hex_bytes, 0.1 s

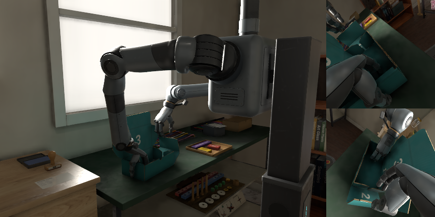R 14 342 1283, 16 97 19, -80 24 -55, 34, tips 16 17 123, 25 67 124, 6 68 124, -13 41 62. L -116 475 1099, -6 100 -8, -62 -10 -78, 57, tips 17 -10 123, 27 -85 124, 6 -81 124, -13 -41 62. Base. Camera 1296, 0 16 99, 100 0 0

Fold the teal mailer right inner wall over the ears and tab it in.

7CE76E8376ED84290B5EB80080080080383B7FD80082D7FE80180480D80080080080080080071B7FF80D7FF800800800800800800800800800800800800
